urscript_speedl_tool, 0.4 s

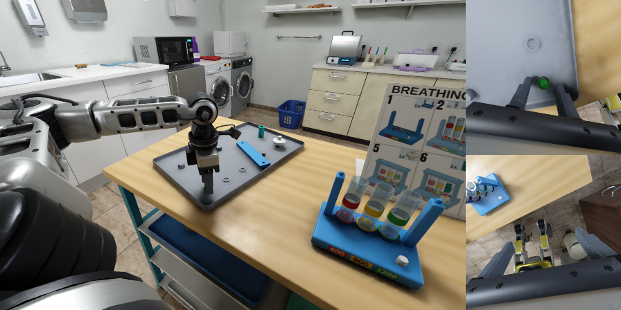R 355 42 5, 0 100 0, 70 0 -71, 110. L -69 349 416, -1 100 0, 29 0 -96, 42. Base. Head 46 32. Camera 378, 0 53 85, 100 0 0

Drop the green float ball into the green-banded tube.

speedl(in_tool([0.000, 0.000, 0.000, 0.00, 0.00, 0.00]), a=5) # right
rq_move(0) # right
speedl(in_tool([0.000, 0.000, 0.012, 0.00, 0.01, 0.00]), a=5) # left
rq_move(158) # left
set_base([0.000, 0.000, 0.000])
set_head([0.00, 0.00])
